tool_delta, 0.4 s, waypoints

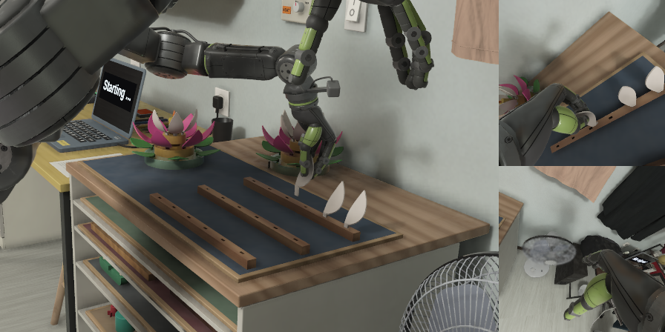R 112 107 679, 0 100 -1, 99 0 17, 96, tips 15 -12 123, 21 106 124, 4 106 125, -13 107 122, -28 104 102. L 135 408 1301, -27 94 -20, -77 -34 -54, 0, tips 15 -40 124, 23 -52 125, 7 -52 125, -9 -40 58, -21 -40 53. Base. Camera 493, 1 29 96, 100 -4 0

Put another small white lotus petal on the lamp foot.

R500500500 L406504483501500497500t501491497i499504499m499505497r499499498l500499499 B500500500
